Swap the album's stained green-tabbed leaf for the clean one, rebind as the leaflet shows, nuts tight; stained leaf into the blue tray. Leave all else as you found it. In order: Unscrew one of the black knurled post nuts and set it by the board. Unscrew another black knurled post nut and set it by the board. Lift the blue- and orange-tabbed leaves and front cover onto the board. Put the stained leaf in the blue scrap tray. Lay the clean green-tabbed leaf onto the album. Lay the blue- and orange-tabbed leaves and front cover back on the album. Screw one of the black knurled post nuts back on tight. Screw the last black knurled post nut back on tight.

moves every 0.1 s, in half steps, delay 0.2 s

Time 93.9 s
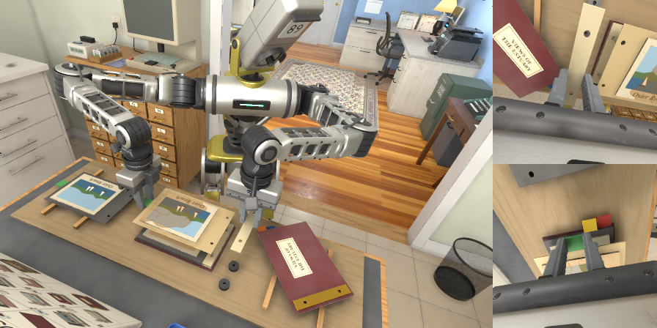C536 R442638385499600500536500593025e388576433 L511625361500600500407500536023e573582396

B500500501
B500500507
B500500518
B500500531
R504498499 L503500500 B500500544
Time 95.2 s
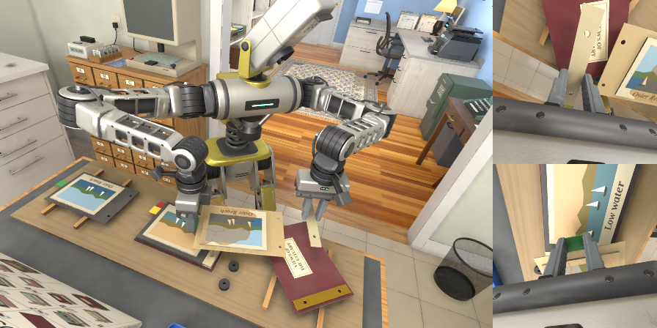C536 R482638367499600500499500600025e417576388 L556625370500600500400500498023e601582429

B500500558
B500500549
R498500501500500497500 B500500538
B500500525
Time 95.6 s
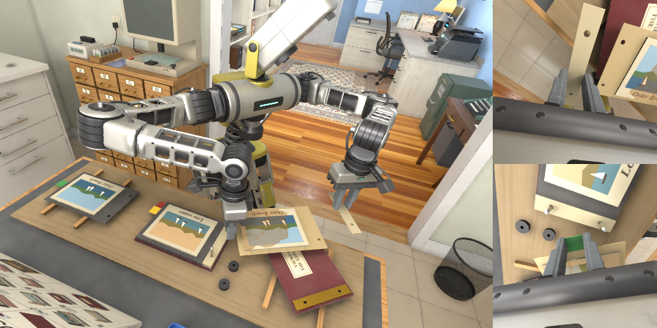C536 R504638364499600500480500598025e435576373 L576625381500600500402500479023e609582446

R497498500 L497500500 B500500512
hold
L499500498
hold
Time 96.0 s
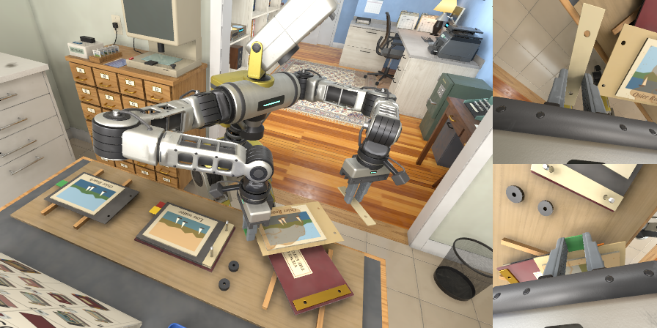C536 R512638364500600500473500596025e440576370 L582625386500600500404500473023e610582451

R500500500
hold
hold
R491500486500504500500
R482498468500506500500
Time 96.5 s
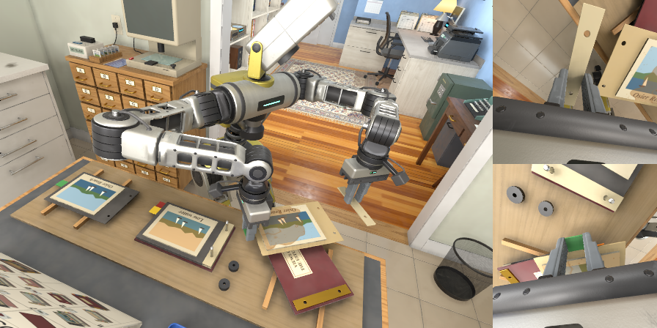C536 R511638364500600500473500596025e440576370 L582625385500600500404500473023e610582451

R471498446502510499500
R462500425499516498500
R451500406499522498500
R441500391500524500500
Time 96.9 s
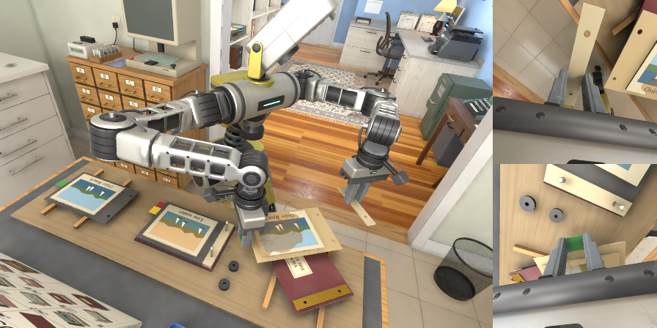C536 R507638355500600500480500598025e436579371 L582625385500600500404500473023e610582451

R436500384500524500500e498500501
R437502383498526501500
R440502383498528501500
R444506388498528501500
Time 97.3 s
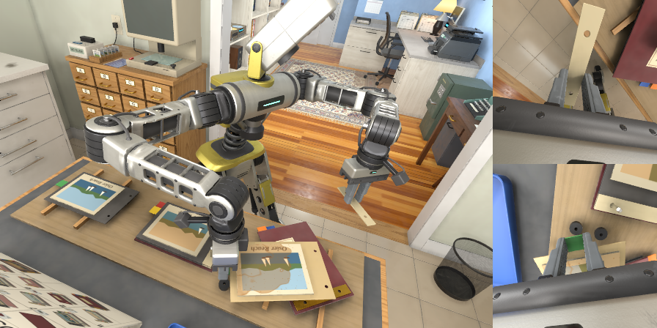C536 R494638331500600501498499600025e435580372 L582625385500600500404500473023e610582451

R447512391497528500500
R450514396497530500500
R458516408497528500500
R468518423497524500500
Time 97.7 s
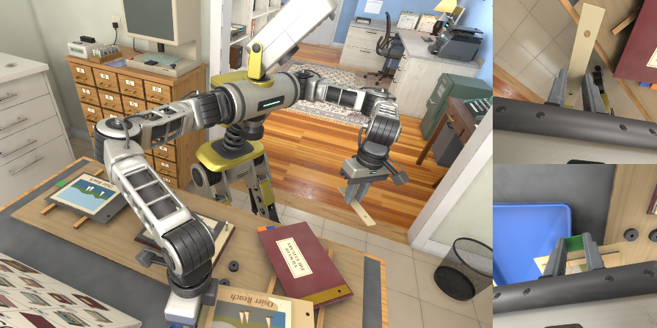C536 R481641307500600501520499598025e445580367 L582625385500600500404500473023e610582451

R480522447498516501500
R491522471498508501500
R498514488
R500504497499502498500
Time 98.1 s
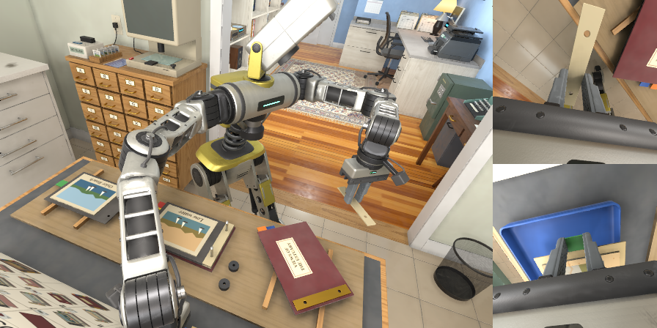C536 R475645293499600501535500594025e458584362 L582625385500600500404500473023e610582451

hold
hold
R506510498
R507522496499498498500
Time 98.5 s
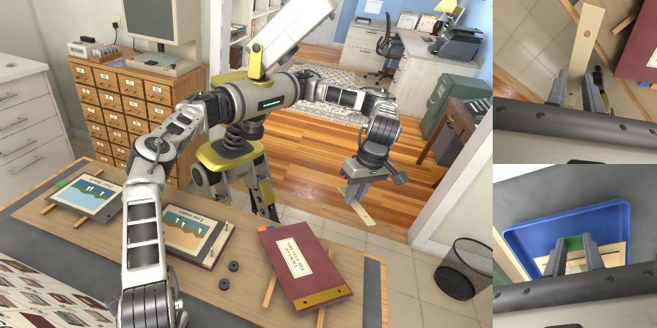C536 R474646292499600500536500593025e458584362 L582625385500600500404500473023e610582451

R507532496
R503534500
R502526499
R500518500
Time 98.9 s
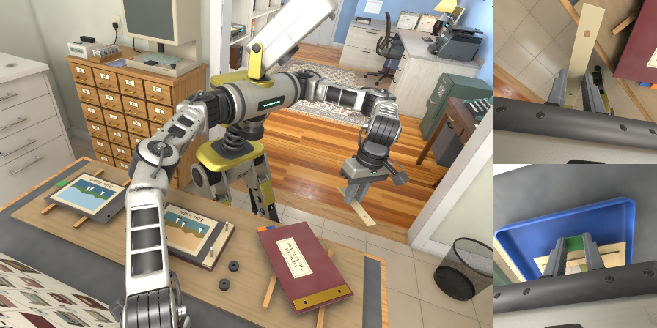C536 R476652291500600500535500594025e460588361 L582625385500600500404500473023e610582451

R500512500
R500510500500500500515
hold
hold
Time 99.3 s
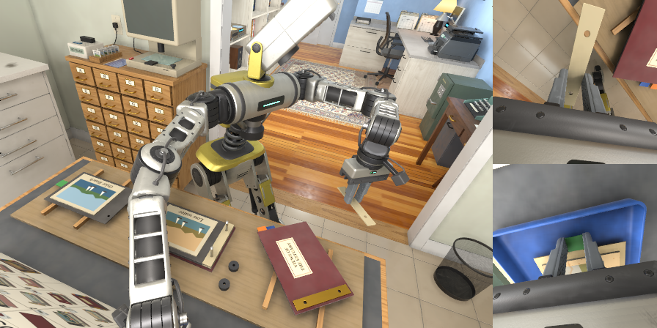C536 R475656291500600500535500594025e460589361 L582625385500600500404500473023e610582451

hold
R500498500
R500484500
R501466502
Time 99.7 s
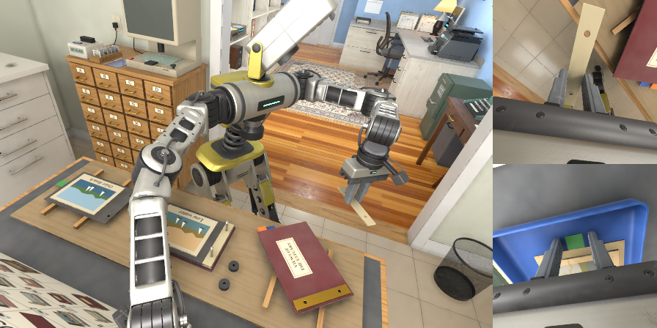C536 R476656291500600500535500594040e460589361 L582625385500600500404500473023e610582451

R502444509
R505432519500498500497e469454510
R515448540500494500500e448456519
R525476565501492502500e432476525
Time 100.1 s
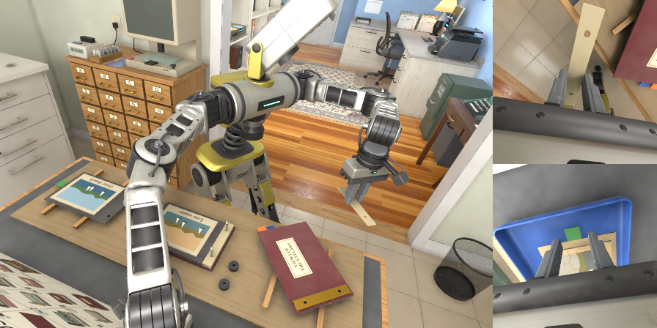C536 R476645293500600499534501594040e456583362 L582625385500600500404500473023e610582451

R532490580500490500500e429490527
R539494598502488499500
R539500613502484499500
R525502622502480499500
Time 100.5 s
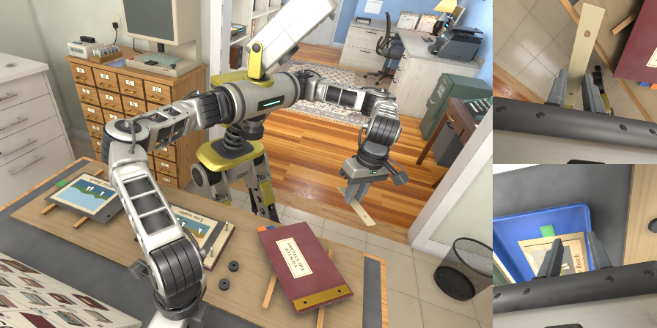C536 R483641310499600499527501596037e441579369 L582625385500600500404500473023e610582451

R497502616503478500500
R455504597503474500500
R419506575502472499500
R398508556502472499500
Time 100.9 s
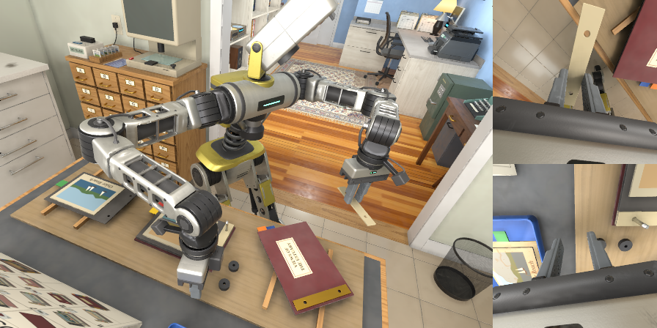C536 R482641334500600499511501599037e425586379 L582625385500600500404500473023e610582451

R389508545503472500500
R387506539503472500500
R388508538501474502500e458542587
R399508534501478502500e466514578
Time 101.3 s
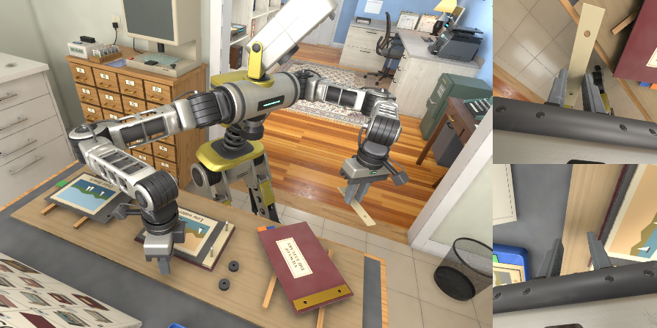C536 R459643345501600499490501599037e410601397 L582625385500600500404500473023e610582451

R412506528503480503500e471490565
R436502519501486502500e480482548
R462500511501492502500
R484500506
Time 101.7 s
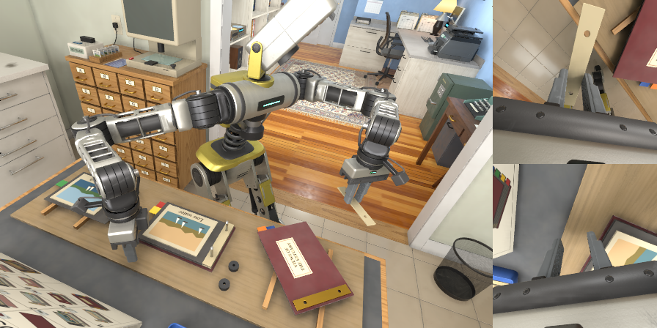C536 R441644351501600500475500597037e404601412 L582625385500600500404500473023e610582451

hold
hold
hold
B500500495
B500500485
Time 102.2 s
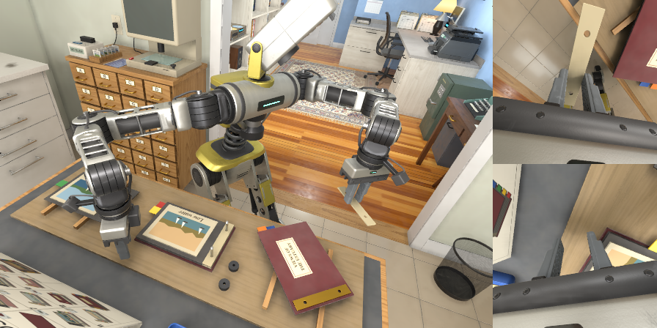C536 R439644352500600500474500597037e403601413 L582625385500600500404500473023e610582451

B500500473
R497500500 L497500500 B500500460
R496500501 B500500449
L499500498 B500500440
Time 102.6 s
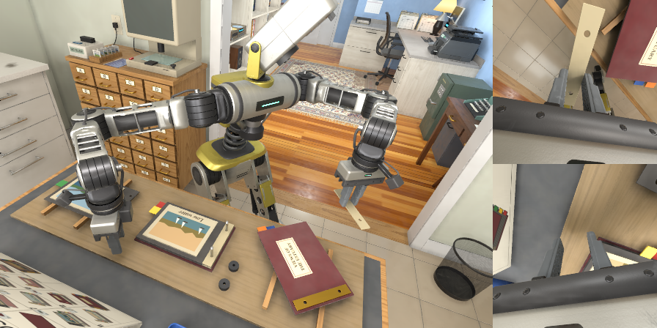C536 R429644357500600500482500598037e399601421 L574625380500600500402500481023e607582443

L499500498 B500500433
B500500428
B500500425
B500500425
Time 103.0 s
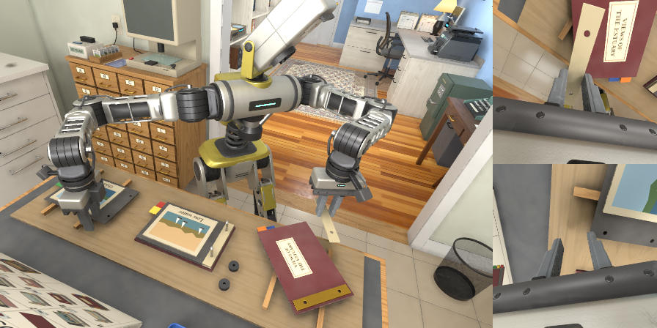C536 R406644376500600500502500600037e389601445 L553625369500600500400500501023e598582424

B500500428
B500500433
B500500440
B500500449
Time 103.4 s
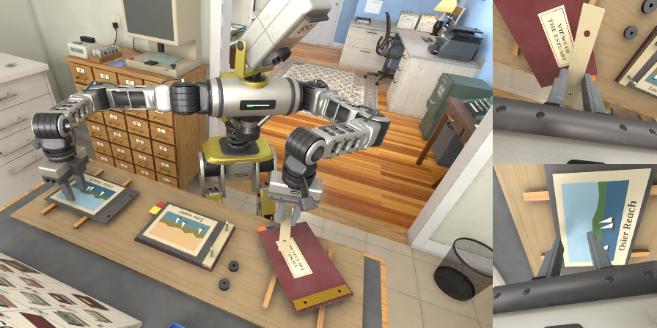C536 R386644401500600500523500597037e385601472 L527625362500600500403500522023e583582406

B500500460
B500500473
R502500499 L503500500 B500500486
R503500497
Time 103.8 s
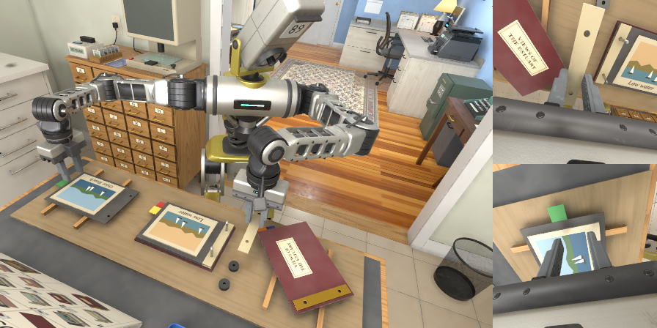C536 R377644417500600500536500593037e385601488 L512625361500600500406500535023e573582397

hold
hold
hold
R482500494
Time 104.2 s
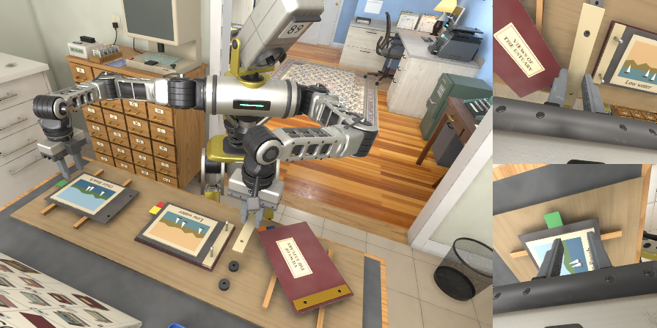C536 R377644418500600500536500593037e385601488 L512625361500600500406500535023e573582397

R464502485
R456512482
R456522482
R471532490
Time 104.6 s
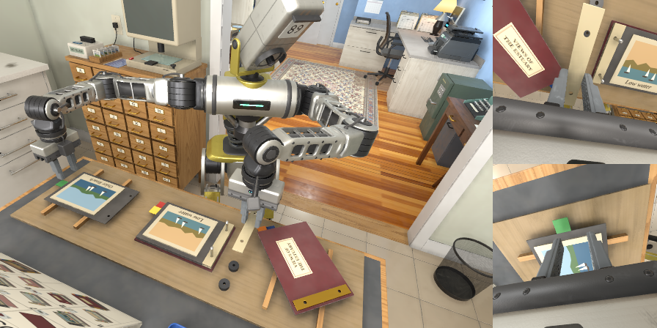C536 R371645415500600500536500593037e384600485 L512625361500600500406500535023e573582397

R490536498e501508502
R500528500e501508502
R500516500498500501463
hold
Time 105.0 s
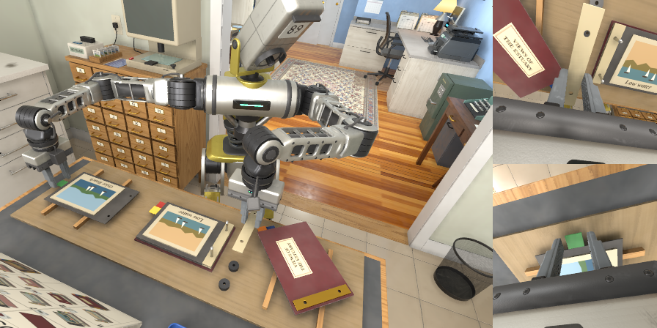C536 R367652414500600500536500593037e383600484 L512625361500600500406500535023e573582397

R500502500
hold
R500498500
R500490500
R500478500
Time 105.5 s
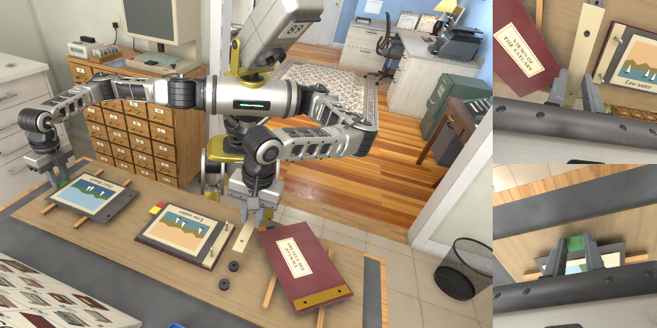C536 R367652414500600500536500593025e383600484 L512625361500600500406500535023e573582397

R502460499
R506446498
R525444490
R550450479
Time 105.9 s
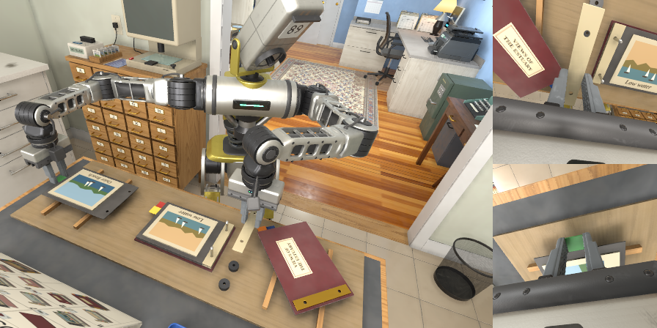C536 R368644414500600500536500593025e383599484 L512625361500600500406500535023e573582397

R580470468
R601490459
R609498457
R611500455
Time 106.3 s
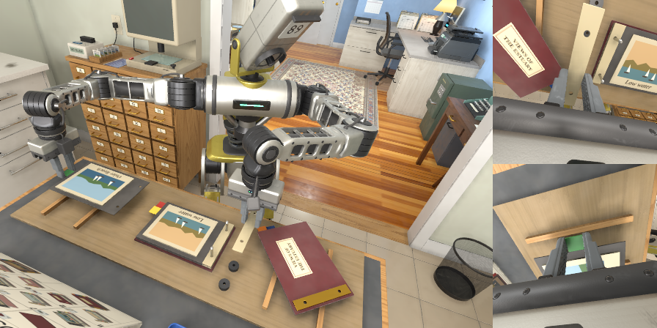C536 R384638407499600500536500593025e381597478 L512625361500600500406500535023e573582397

R612502454
R614502456
R612500457
R611500455
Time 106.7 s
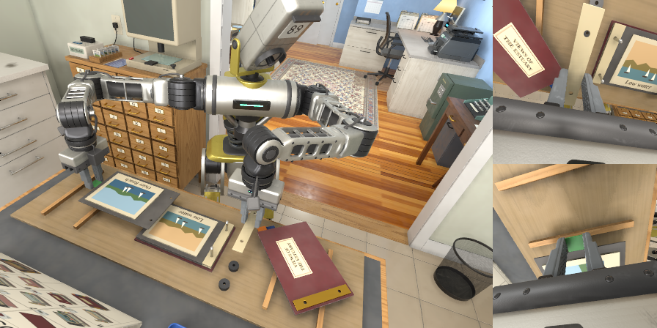C536 R408638398499600500536500593025e380592463 L512625361500600500406500535023e573582397

R605500458
R596500462
R578502469e523482427
R559502474e521482444
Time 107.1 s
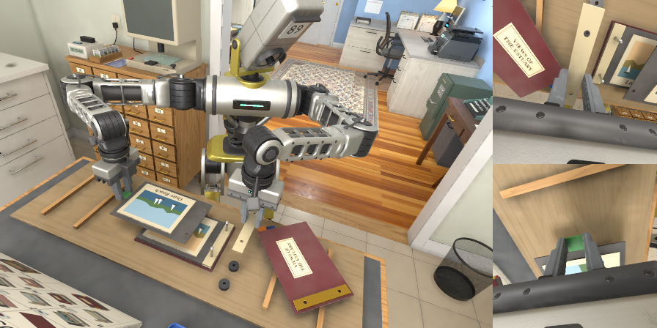C536 R431638389499600500536500593025e383588442 L512625361500600500406500535023e573582397

R542502481
R530504489
R516502494
R506500498
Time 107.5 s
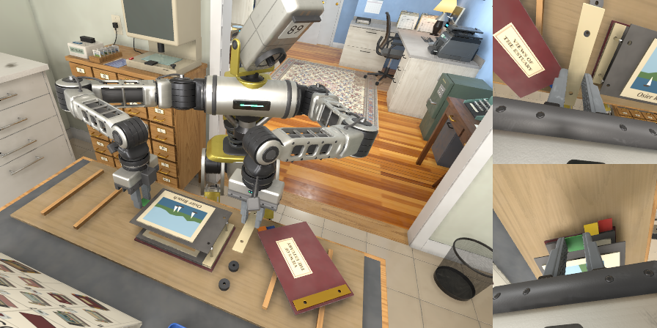C536 R441639385499600500536500593025e387585432 L512625361500600500406500535023e573582397

hold
hold
R500504503
R499510506
R500510503
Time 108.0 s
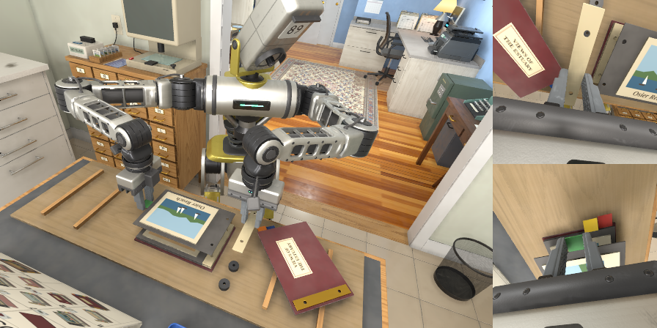C536 R442639385499600500536500593025e387585431 L512625361500600500406500535023e573582397

R500506500
R500506500
R500508500
R500508500
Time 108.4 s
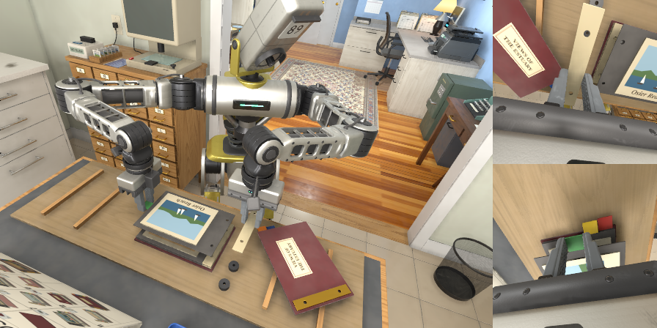C536 R442641385499600500536500593025e387586432 L512625361500600500406500535023e573582397

R500508500
R500508500
R499506498
R500502500
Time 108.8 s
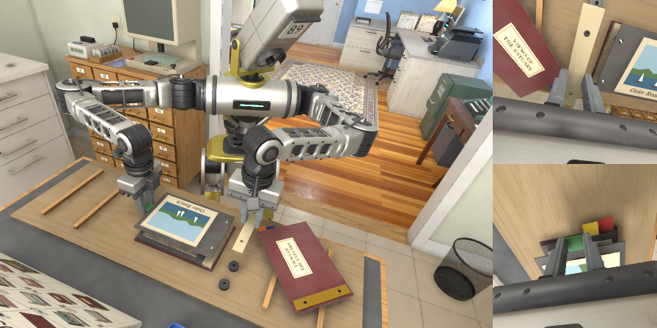C536 R442643385499600500536500593025e387587432 L512625361500600500406500535023e573582397

R504500502499500498500
hold
R500500500
R497506500
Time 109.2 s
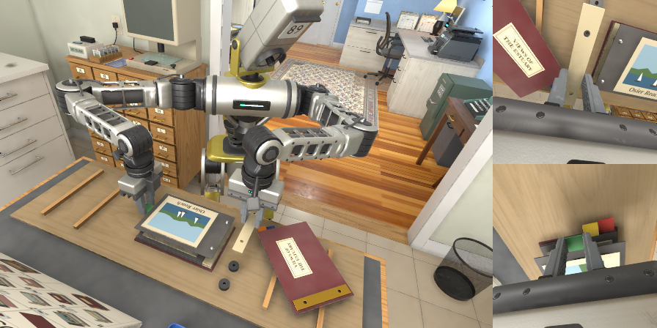C536 R442644385500600500536500593025e387587432 L512625361500600500406500535023e573582397

R499510498
R500506500
hold
hold
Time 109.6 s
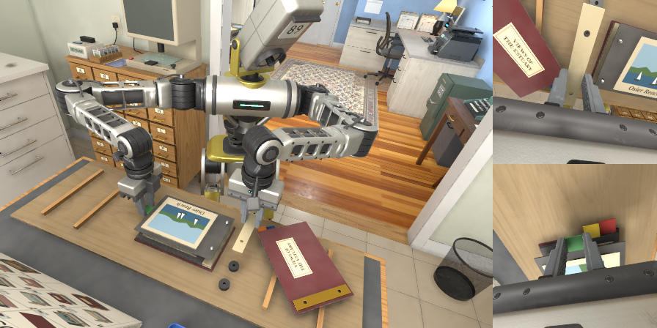C536 R442645385500600500536500593025e387587432 L512625361500600500406500535023e573582397

R500510500 L494504502
R500518500 L487508506
R500520500 L478514511
R500518500 L470518514
